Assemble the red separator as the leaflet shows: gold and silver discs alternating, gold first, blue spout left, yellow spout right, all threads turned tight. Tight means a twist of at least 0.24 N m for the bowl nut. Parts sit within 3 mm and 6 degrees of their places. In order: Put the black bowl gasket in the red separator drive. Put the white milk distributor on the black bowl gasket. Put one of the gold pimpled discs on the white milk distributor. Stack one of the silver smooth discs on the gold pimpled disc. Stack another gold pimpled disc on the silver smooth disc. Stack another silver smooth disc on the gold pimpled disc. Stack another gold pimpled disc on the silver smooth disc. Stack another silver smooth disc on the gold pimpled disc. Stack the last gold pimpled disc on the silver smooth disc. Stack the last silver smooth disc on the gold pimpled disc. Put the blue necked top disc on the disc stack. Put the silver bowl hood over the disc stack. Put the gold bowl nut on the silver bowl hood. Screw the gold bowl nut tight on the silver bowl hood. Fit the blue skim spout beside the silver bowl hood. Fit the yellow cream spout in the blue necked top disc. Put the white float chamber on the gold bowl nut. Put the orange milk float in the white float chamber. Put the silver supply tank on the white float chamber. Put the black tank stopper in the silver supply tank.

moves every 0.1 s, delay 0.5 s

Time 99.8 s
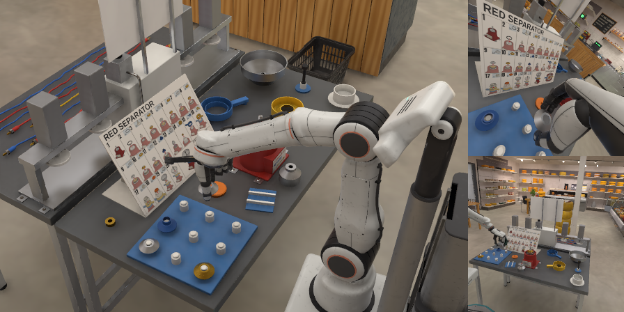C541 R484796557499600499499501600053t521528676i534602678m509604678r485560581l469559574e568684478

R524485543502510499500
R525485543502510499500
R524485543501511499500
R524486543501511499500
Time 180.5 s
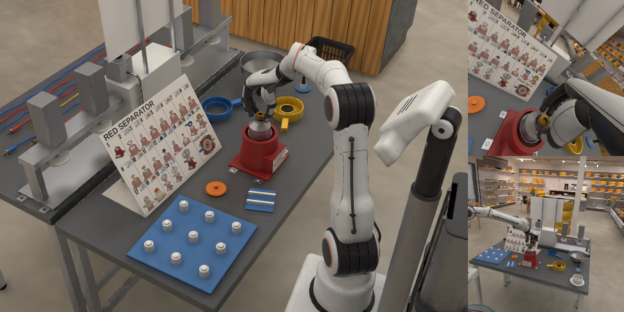C541 R523783629500600505424497565033t521539676i534593678m509594678r486557594l470555585e567692511

R501499500497464501500
R500500499497466500500
R499500499498472500500
R499500498498486500500
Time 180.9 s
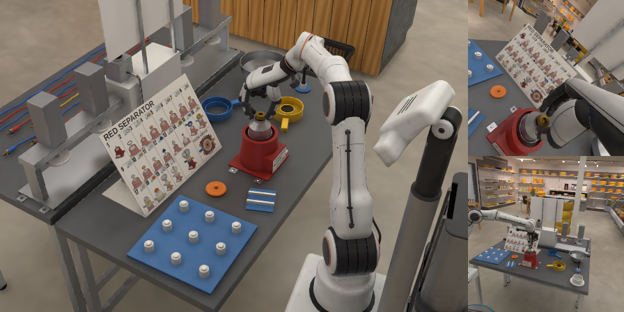C541 R523782629498600505402497520033t522539677i534593678m509594678r486557594l470555585e567699524

hold
R500499498
hold
hold
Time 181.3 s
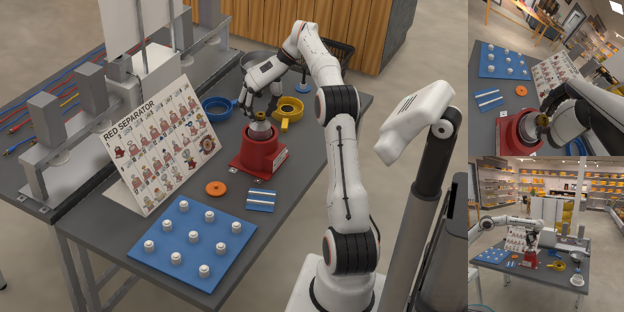C541 R523782629495600503407497464033t521539676i534593678m509594678r486557594l470555585e565715542

Rt499500500i500495500m500496500
Rt500499500
Rt499500500i500494500m500496500
Rt500501500i499494500m500496500
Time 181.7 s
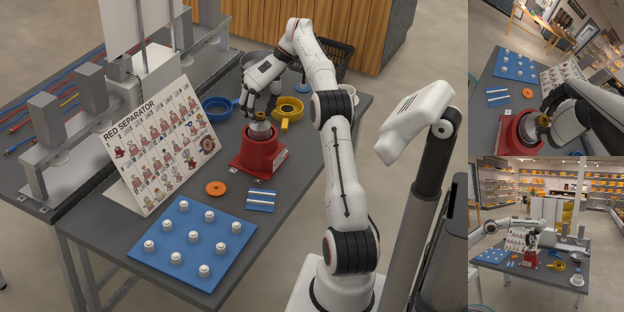C541 R523782629495600501412496453033t521539677i534593678m509594678r486557594l470555585e564720546

Rt500501500i500494500m500496500
Ri500494500m500496500
Ri500499500m500496501
Rm500496500
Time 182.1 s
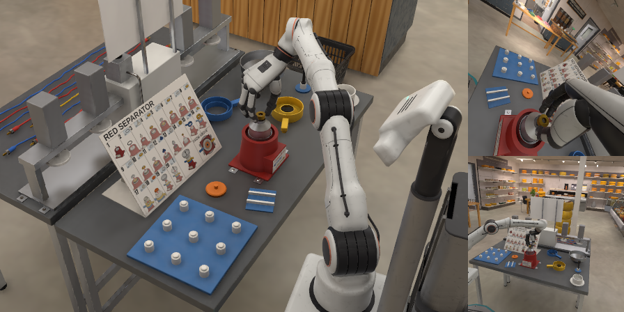C541 R523782629495600501412496453031t521538677i534590678m509591678r486557594l470555585e564721547

Rt500504500i499496499m500500499
Rt501509498i499493498m500498498r500501498l501501498
Rt501513497i499492497m500496497r500500496l501501496
Rr500500496
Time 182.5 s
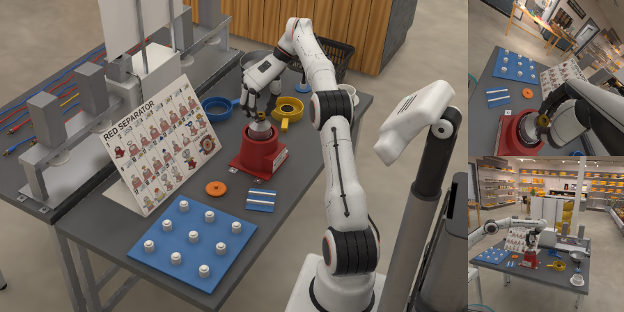C541 R523782629495600501412496453025t521538677i534584679m509586678r486557594l470555585e564721547

Ri498492498m500495499r500500496l501501496
Rt501512498i498491498m500495499r500500496l501501496
R500499499500504500500r499500496
R500499499500517499500t501513497r499501496l500500497
R501499499501528499500r500501496l500500497
R501499498502533500500t502515496i498491497m499494497r500501496l500501497
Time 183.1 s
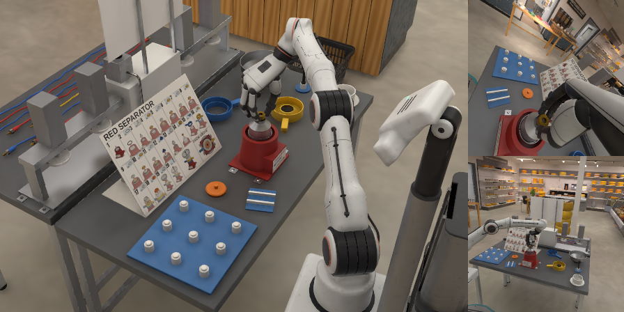C541 R523782629495600501412496453023t521540677i534583678m509585677r486557590l470556581e564721547

R500499498502537500500t503516496m499493497r500501496l500501497
R500499499502540500500i498491497
R500498499503540500500r499502498l500501498
R500498498503537500500t504516496
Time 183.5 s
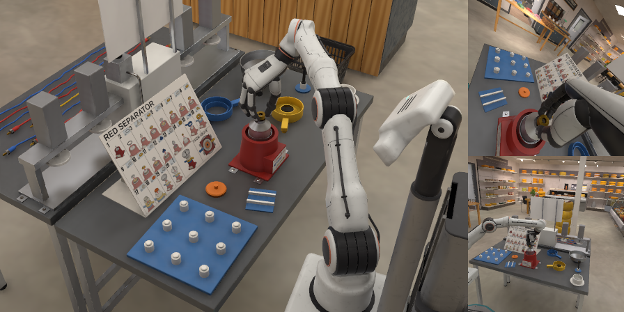C541 R523782629497600500405497469022t520540677i534582679m509585678r486557585l470557577e565717544

R500498498503535500500
R500498498502532500500r500502499
R500498498502526499500
R500499498502522498500
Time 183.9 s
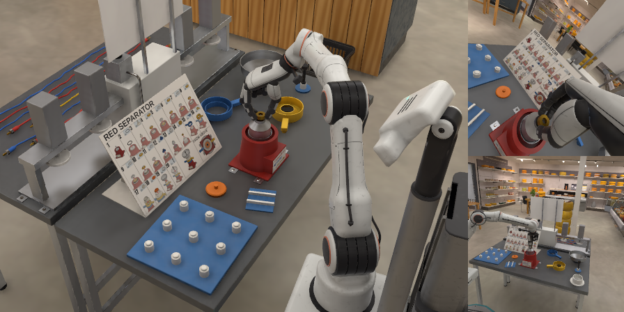C541 R523783629498600501403498526022t519540677i534582679m508585677r486558581l469558573e567701527

R500499498502521499500
R500498498501521499500
R500498498501521499500
R500498498501520498500
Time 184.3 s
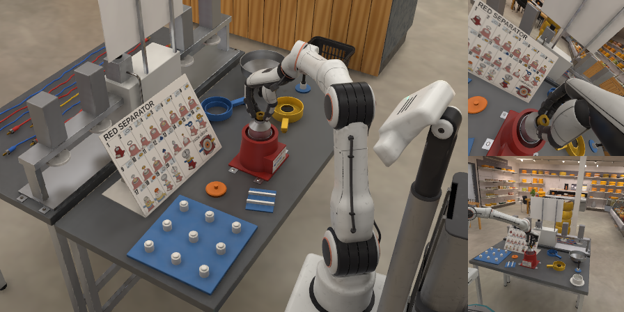C541 R523783629498600503428497570022t519541677i534582679m508585678r486560580l469559572e567692512

R500498498501519498500
R500498498501520499500
R500498499501520499500
R500498499500520498500
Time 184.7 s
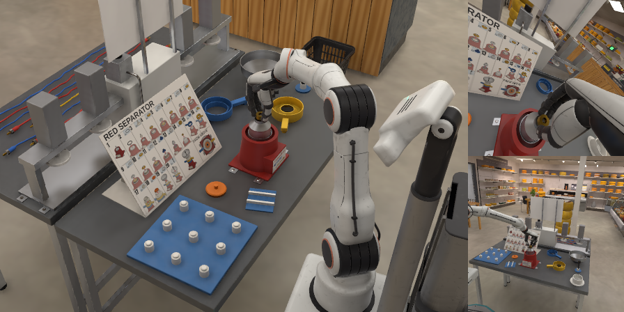C541 R523783629500600503454497589022t520541676i534582679m508585678r486561579l469559572e566690505

R500497499500524498500t505515497i498490497
R500497499501528499500
R500497499501529499500
R499497499501532498500
